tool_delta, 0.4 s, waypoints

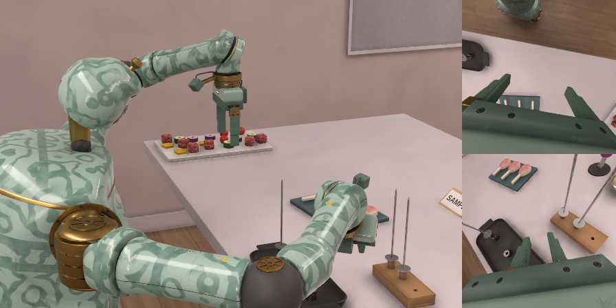R 231 629 1310, 22 70 68, 95 1 -31, 34. L -13 511 1693, 0 100 0, -27 0 96, 110. Base. Camera 734, 0 32 95, 100 1 0

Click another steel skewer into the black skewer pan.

R495601508506500492500 L500500500 B500500500
